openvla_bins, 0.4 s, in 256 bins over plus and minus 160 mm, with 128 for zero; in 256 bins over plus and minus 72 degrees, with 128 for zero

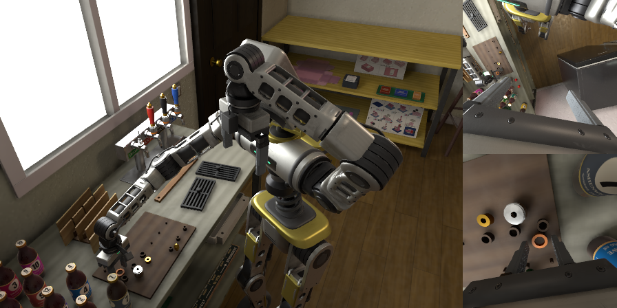R -393 404 1302, 1 81 59, -40 54 -74, 45. L 26 2 809, 1 81 59, 57 48 -67, 110. Base. Camera 1124, -1 -81 -59

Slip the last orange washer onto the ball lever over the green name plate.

128 132 131 128 128 128 104 128 128 128 128 128 128 255 128 128 128
